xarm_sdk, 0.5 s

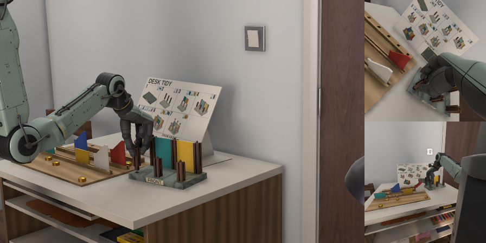R 403 356 95, 0 0 -100, 63 78 0, 14, tips 20 40 149, 30 74 150, 8 74 150, -14 52 67. Base. Camera 451 -1491 581, 6 98 -21, 100 -6 -4
arm.set_servo_cartesian([403.3, 356.4, 95.5, 179.9, 0.2, 141.1])
arm.set_gripper_position(105)
arm.move_thumb(19.7, 40.3, 148.6)
arm.move_index(30.2, 73.7, 149.7)
arm.move_middle(7.8, 73.7, 149.7)
arm.move_ring(-14.2, 52.1, 66.9)
base.move(0.0, 0.0, 0.0)

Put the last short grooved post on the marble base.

arm.set_servo_cartesian([402.6, 355.9, 86.0, 178.8, 0.7, 138.9])
arm.set_gripper_position(1)
arm.move_thumb(21.6, 57.1, 142.9)
arm.move_index(29.7, 66.2, 147.0)
arm.move_middle(8.1, 66.3, 146.0)
arm.move_ring(-14.2, 52.2, 66.9)
base.move(-0.2, 0.0, 0.0)
